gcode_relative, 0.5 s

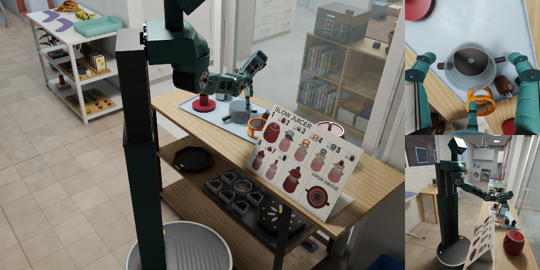R 387 450 113, 0 0 -100, 93 -37 0, 146, tips 0 -82 153, 70 41 153, -70 41 153. Base. Camera -55 -1209 1060, 12 82 -56, 99 -15 0

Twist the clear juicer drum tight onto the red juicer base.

G91 G1 X-3.5 Y-4.3 Z-35.7 A0.0 B0.0 C-4.7 S109.1
M100 (thumb) 0.0 11.6 0.3
M100 (index) -14.8 -8.3 0.3
M100 (middle) 14.8 -8.3 0.3
